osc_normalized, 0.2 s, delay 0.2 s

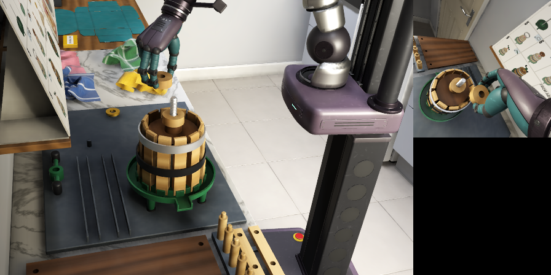R 522 180 293, 0 0 -100, 71 70 -1, 42, tips 15 16 124, 23 73 125, 6 73 125, -10 40 61, -21 38 55. Base. Camera 597 1187 791, -16 -83 -54, -99 14 7

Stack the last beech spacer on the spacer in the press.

[-0.018, 0.048, -0.005, 0.000, 0.000, 0.000, 0.44, 0.000, 0.000, 0.000, 0.000, 0.000, 0.000, 0.000, 0.000, 0.000, 0.000, 0.000, 0.000, 0.000, 0.000, 0.000, 0.000, 0.000, 0.000]
